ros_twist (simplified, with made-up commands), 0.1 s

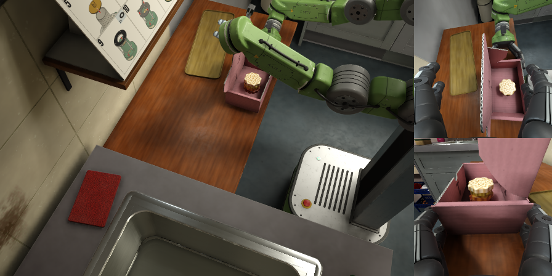R 506 -46 849, 0 95 -30, 100 0 0, 116, tips 18 -68 147, 18 64 148, -18 64 148, -18 -65 148. L 558 48 1042, 15 -70 -69, -98 0 -21, 126, tips 19 77 145, 18 -77 145, -18 -76 146, -18 77 145. Base. Camera 342 874 1831, 19 -49 -85, -93 -37 0

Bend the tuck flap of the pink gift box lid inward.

right_twist: {linear: {x: 0.000, y: 0.000, z: 0.000}, angular: {x: 0.00, y: 0.00, z: 0.00}}
right_gripper: {position: 0.101}
right_thumb: {thumb_x: 0.000, thumb_y: 0.000, thumb_z: 0.000}
right_index: {index_x: 0.000, index_y: 0.000, index_z: 0.000}
right_middle: {middle_x: 0.000, middle_y: 0.000, middle_z: 0.000}
right_ring: {ring_x: 0.000, ring_y: 0.000, ring_z: 0.000}
left_twist: {linear: {x: -0.003, y: -0.006, z: -0.004}, angular: {x: 0.00, y: 0.00, z: 0.00}}
left_gripper: {position: 0.120}
left_thumb: {thumb_x: 0.000, thumb_y: -0.020, thumb_z: 0.020}
left_index: {index_x: 0.000, index_y: 0.090, index_z: 0.040}
left_middle: {middle_x: 0.000, middle_y: 0.110, middle_z: 0.050}
left_ring: {ring_x: 0.000, ring_y: -0.100, ring_z: 0.040}
cmd_vel: {linear: {x: 0.000, y: 0.000}, angular: {z: 0.00}}
